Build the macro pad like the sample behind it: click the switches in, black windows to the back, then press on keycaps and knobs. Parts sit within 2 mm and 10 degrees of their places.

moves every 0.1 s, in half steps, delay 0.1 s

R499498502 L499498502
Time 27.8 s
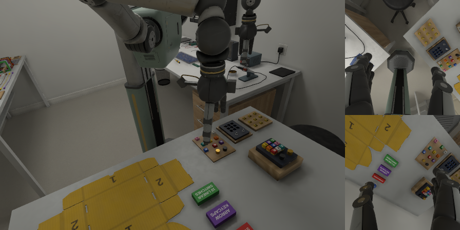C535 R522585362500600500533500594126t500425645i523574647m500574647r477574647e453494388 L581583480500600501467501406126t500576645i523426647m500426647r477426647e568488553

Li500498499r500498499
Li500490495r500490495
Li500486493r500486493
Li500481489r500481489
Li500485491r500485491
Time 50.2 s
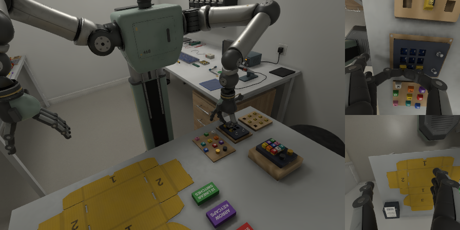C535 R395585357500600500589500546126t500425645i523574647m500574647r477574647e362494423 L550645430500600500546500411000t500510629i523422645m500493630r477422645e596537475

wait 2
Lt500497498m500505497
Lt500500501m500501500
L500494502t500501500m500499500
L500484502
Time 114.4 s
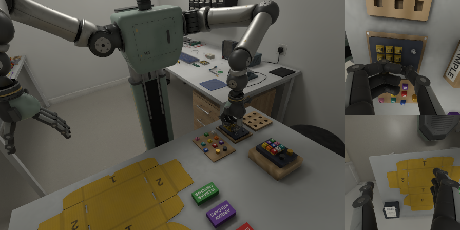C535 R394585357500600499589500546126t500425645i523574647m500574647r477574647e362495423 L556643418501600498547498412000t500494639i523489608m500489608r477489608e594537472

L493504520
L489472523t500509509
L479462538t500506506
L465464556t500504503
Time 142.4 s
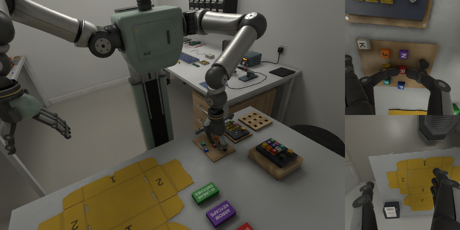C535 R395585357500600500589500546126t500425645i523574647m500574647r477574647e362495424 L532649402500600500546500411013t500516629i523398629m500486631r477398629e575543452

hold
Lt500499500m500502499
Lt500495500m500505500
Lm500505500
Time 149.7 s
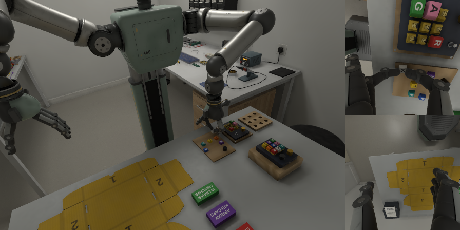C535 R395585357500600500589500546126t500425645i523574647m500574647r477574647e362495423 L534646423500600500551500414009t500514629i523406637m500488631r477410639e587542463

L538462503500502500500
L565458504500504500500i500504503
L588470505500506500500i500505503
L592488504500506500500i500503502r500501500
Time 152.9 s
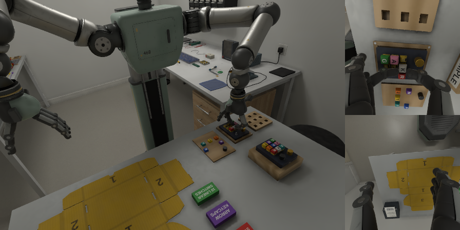C535 R395585357500600500589500546126t500425645i523574647m500574647r477574647e362495423 L558642424500600500546500411013t500516629i523414641m500485631r477414641e598538477

L468490485i500490492m500500499r500489492
L451492475i500493495
L435496469r500495496
L423500464
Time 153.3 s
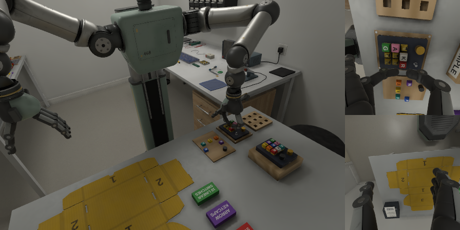C535 R395585357500600499589500546126t500425645i523574647m500574647r477574647e362495423 L552640420500600500546500411013t500516629i523400631m500485631r477399631e594537472

L418502461
L416504461e438506435
L419508463e440506441
L428512466
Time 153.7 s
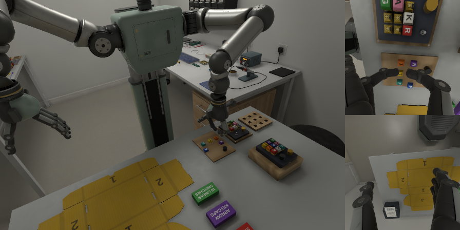C535 R395585357500600500589500546126t500425645i523574647m500574647r477574647e362495424 L532641411500600500547500411013t500516629i523398629m500485630r477398630e579539455

L444516475500498500500
L463522483
L479520491
L494516500
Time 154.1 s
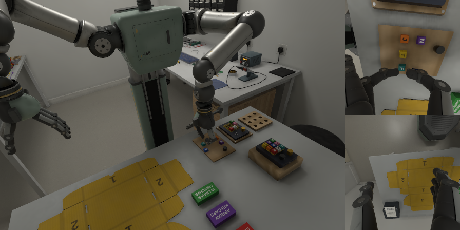C535 R394585357500600500589500546126t500425645i523574647m500574647r477574647e362495424 L521644406501600501547500412013t500516629i523398629m500485630r477398630e572542449

L499508502
L502502501
hold
hold
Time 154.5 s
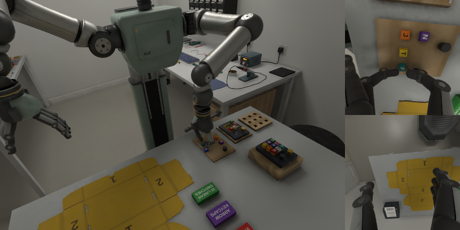C535 R395585357500600500589500546126t500425645i523574647m500574647r477574647e362495424 L520647405500600500547500412013t500516629i523398629m500485630r477398630e571543449

hold
L501506504
L499512504498502500500
L499510504
L501502504
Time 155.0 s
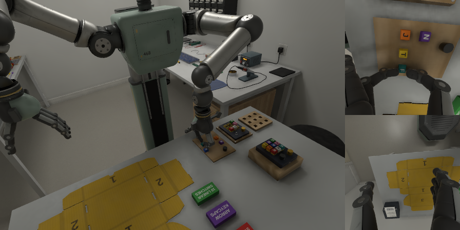C535 R395585357500600500589500546126t500425645i523574647m500574647r477574647e362495424 L520648405500600500546499411013t500516629i523398629m500485630r477398630e571545449

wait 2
Lt500498500m500501500
Lt500495500m500505500
hold
Lt500496500m500505500
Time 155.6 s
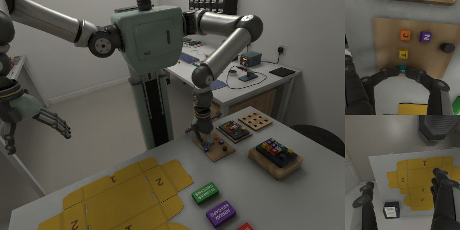C535 R395585357500600500589500546126t500425645i523574647m500574647r477574647e362495424 L520648405500600500546500411010t500514629i523398629m500487631r477398630e571545449

Lt500499498m500503498
Lt500497497i500503503m500507496r500502502
Lt500494495i500506505m500510493r500506505
Li500506505m500510494r500508506
Lt500493496i500506505m500511494r500507505
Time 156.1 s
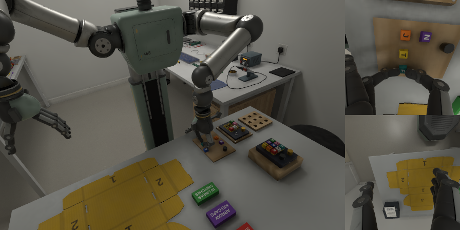C535 R395585357500600500589500546126t500425645i523574647m500574647r477574647e362495424 L520648405500600500547500411009t500514629i523400632m500488631r477400631e571544449

L500492502i500506505r500506505
L500486502i500507505r500507504
L500484502
L503484503r500507504
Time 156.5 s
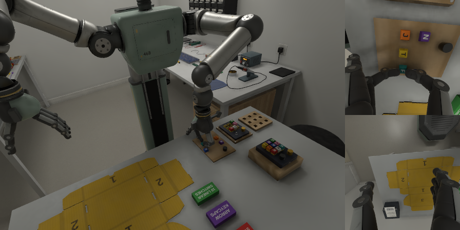C535 R395585357500600500589500546126t500425645i523574647m500574647r477574647e362495424 L520647405500600500547500411009t500514629i523409639m500488631r477411639e571543449

L513476509i500504502r500507504
L527470516
L548472525i500505503r500506503
L567476537i500505503r500505502
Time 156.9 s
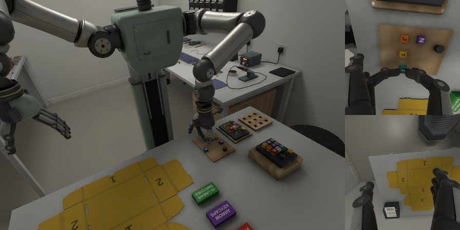C535 R394585357500600500589500546126t500425645i523574647m500574647r477574647e362495424 L524642407500600499546499411009t500514629i523414641m500488631r477418643e577540453

L581482544
L590488548
L595492551e561486571
L593494549e552486569
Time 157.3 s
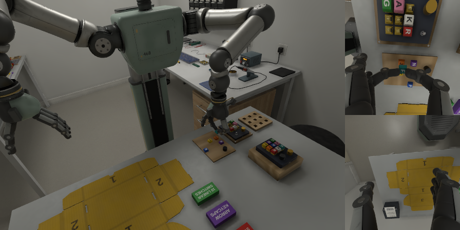C535 R395585357500600500589500546126t500425645i523574647m500574647r477574647e362495424 L540639415500600499547499411009t500514629i523418644m500488631r477422645e587538463

L581498544
L571502538
L555506530502500500500
L536508520
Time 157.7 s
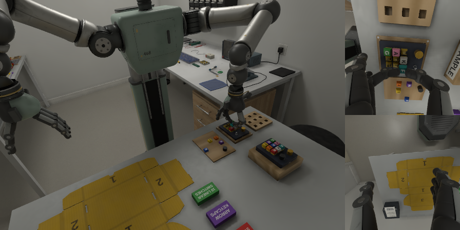C535 R395585357500600500589500546126t500425645i523574647m500574647r477574647e362495423 L558638424500600499547500411009t500514629i523418644m500488631r477422645e598536478

L517510510
L505514505
L500510502
L500506502
